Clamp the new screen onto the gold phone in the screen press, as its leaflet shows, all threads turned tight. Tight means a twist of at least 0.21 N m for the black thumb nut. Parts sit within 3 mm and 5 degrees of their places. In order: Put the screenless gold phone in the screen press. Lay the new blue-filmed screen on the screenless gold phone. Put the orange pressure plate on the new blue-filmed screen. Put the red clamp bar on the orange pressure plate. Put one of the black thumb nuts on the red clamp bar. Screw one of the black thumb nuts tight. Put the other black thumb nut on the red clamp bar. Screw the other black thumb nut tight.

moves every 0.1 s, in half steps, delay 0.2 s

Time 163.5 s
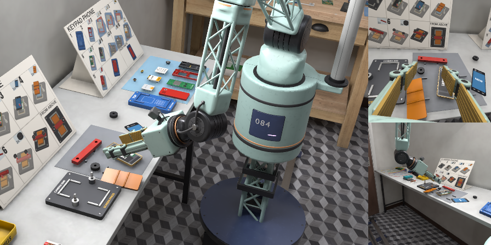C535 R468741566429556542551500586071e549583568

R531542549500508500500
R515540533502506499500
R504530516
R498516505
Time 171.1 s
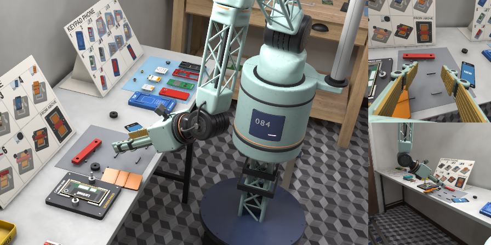C535 R475745582434557549562503579068e546583569

R539510604503526496500
R534516595503524496500
R527524579502520499500
R516532559502516499500
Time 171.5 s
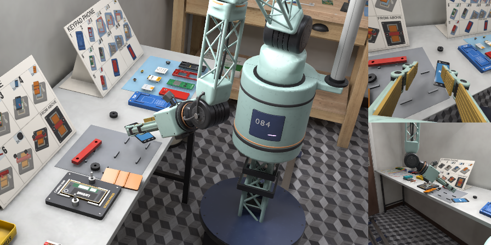C535 R483747604444558559574503568068e542582573

R507530537
R501524518
R501512506
hold
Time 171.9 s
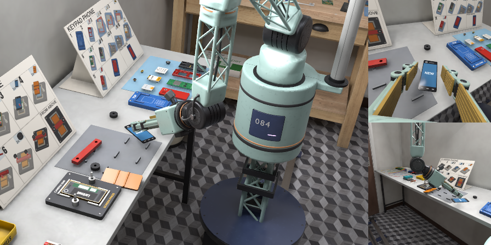C535 R485753613448558563578503563068e537587572

hold
hold
R496510502
R494520506499502498500
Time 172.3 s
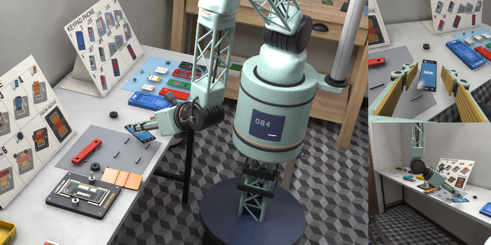C535 R485753613448558563578502562068e536587571

R494528506
R496526505
R497522504
R497516504
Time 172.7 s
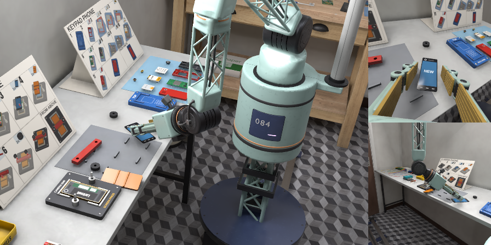C535 R484758614449558564579502561068e533592570

R500508500
R500502500
hold
R500500500498500501481
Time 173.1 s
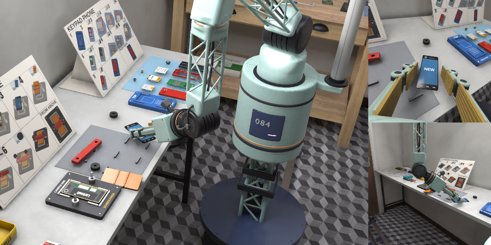C535 R483761615449558564579502562068e532594569

hold
hold
hold
hold
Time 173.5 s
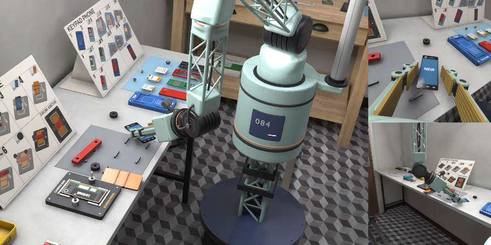C535 R483761615449558563579502562054e532594569

hold
R500500500500500500493
R500500500500500500504
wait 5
R500484500
R500466500
R500450500
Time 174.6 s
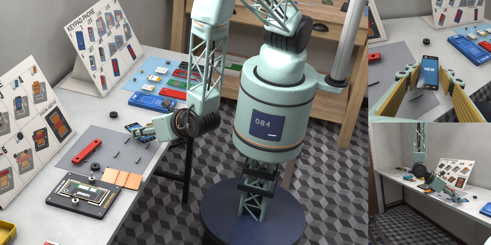C535 R483760615449558563579502562053e532592569

R497440495502498499500
R492430481502496499500
R484430463501494502500
R472448436503488501500
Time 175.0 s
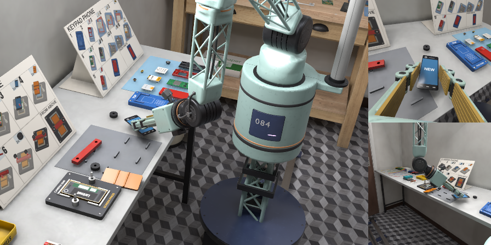C535 R483748614448559562578502563053e538580578

R460470410503482501500
R453488393504478503500
R449498386502474504500
R449504382499472503500
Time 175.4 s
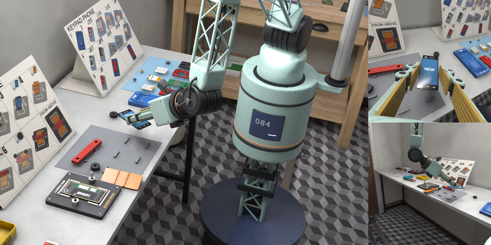C535 R476738598444559558572501570053e543576578

R450504384497472504500
R450502384497472504500
R450502384499472503500
R449502385498472501500
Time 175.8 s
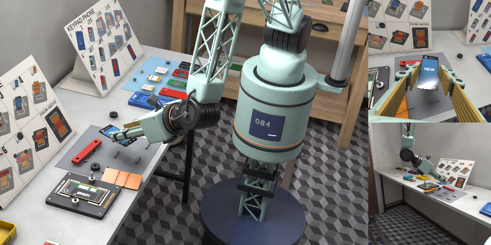C535 R466738573434558548559500581053e545581572

R449506386496472502500
R453516393496472502500
R456528403497474504500
R468546429497480504500
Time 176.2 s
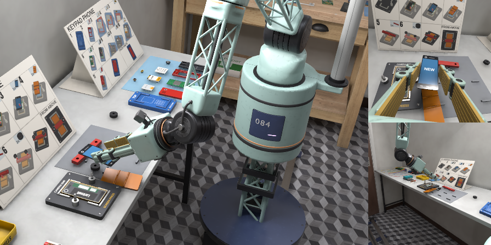C535 R456739548427558536544499590053e545587566

R479558452499484503500
R489550476
R498536492
R502518499
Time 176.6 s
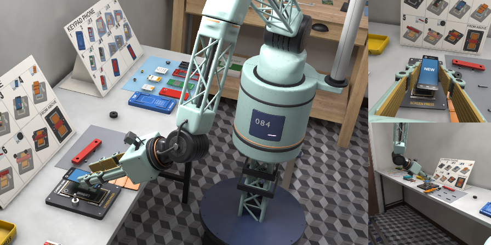C535 R449748534423557528534499594053e542598559

hold
R500502500499500498500
hold
hold
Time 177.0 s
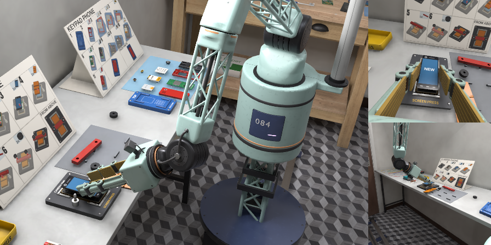C535 R450752533422557526532500595053e541599559

R500510500
R500520500
R499522498
R502516499
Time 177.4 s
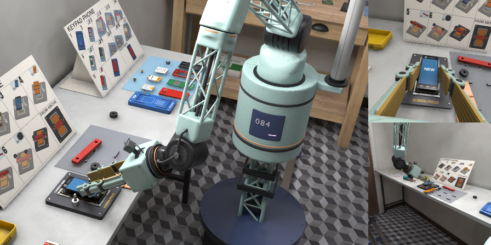C535 R449753533423558526533500595053e541600558

hold
hold
R500502500
hold
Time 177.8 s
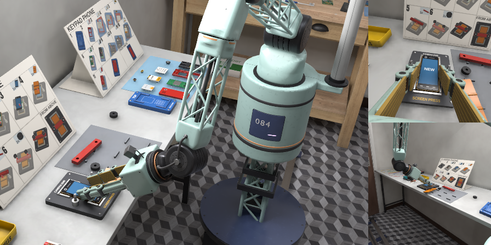C535 R450756533422557526532500595053e540602557

R500502500500500500510
R500502500498498501507
hold
R501502502499500498500
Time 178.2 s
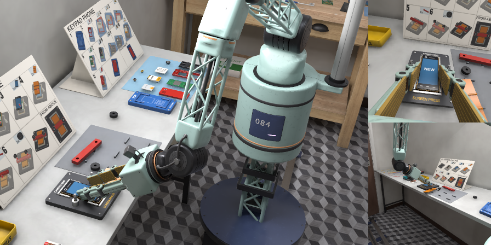C535 R450756533422557527532500595054e540602557

R500498500
R502484499
R509472500
R527456504504500498500
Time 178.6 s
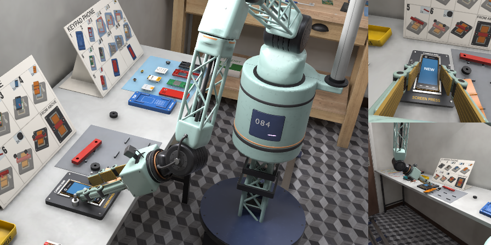C535 R450755533422558526532500595061e541601558

R546448509510498497500
R569458522516496496500
R586478533522494495500
R587496535527494495500
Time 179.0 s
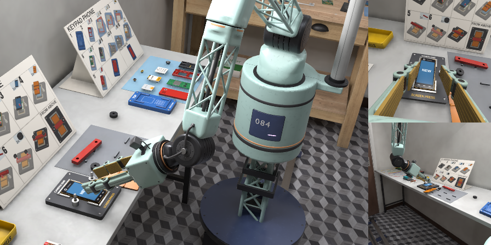C535 R457746535423557527530496595061e549591561

R580506534525498496500
R560514531521500497500
R547518527517500498500
R525520521511500499500
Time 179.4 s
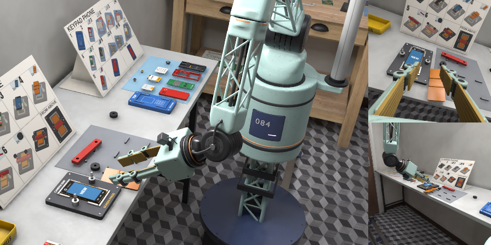C535 R475745542423555532524479595061e558590557

R509520513
hold
R501504502502502499500
R500500500
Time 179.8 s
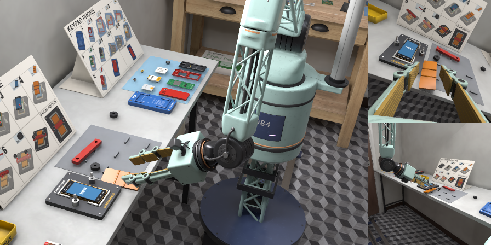C535 R480749546422553534523473594061e560593554

hold
hold
hold
R493498495497500499500
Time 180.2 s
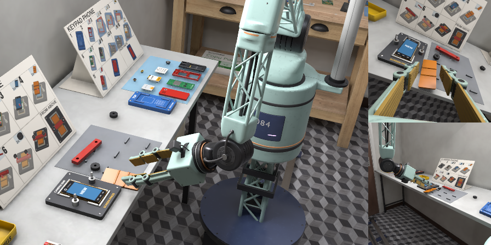C535 R480749546423553535524473593061e559594554

R481498490494502501500
R463498482489504501500
R449498473484504500500
R435494469480504502500
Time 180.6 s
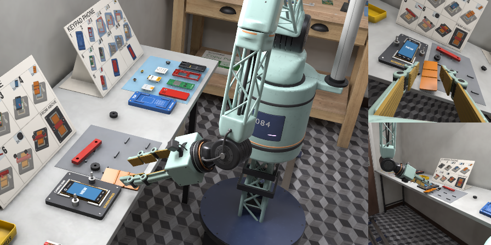C535 R477749545423554534525476594061e557593555

R431494465479504503500
R432498462480504504500
R436500466481502506500
R452510474483500507500
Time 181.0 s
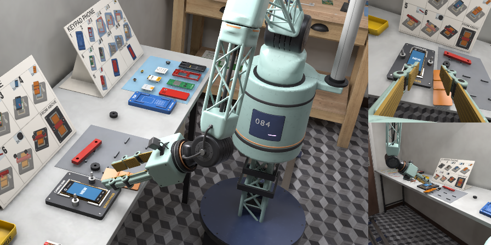C535 R463748537424558531530489595061e549594559

R466520484489500506500
R484526491
R494524497496498502500
R500516500
